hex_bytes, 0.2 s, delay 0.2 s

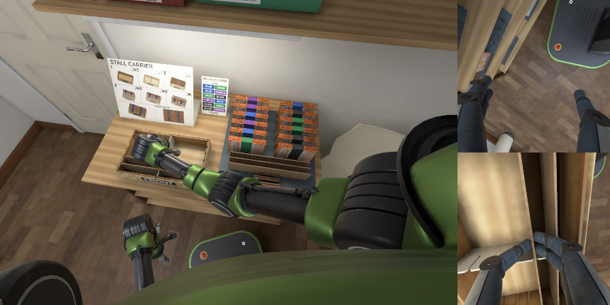R -275 827 382, -2 100 -9, -19 -9 -98, 1, tips 0 -11 145, 12 7 146, -12 8 146. L -277 918 59, -6 99 16, 35 17 -92, 126, tips 0 75 145, 12 -74 147, -12 -74 147. Base. Head -15 62. Camera 904, 0 88 47, 100 0 0

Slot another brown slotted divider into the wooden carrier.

817811722800800800E588007ED7FF8008337FF8008267FE800800800800800800000800800800800800800800800800800800800800800
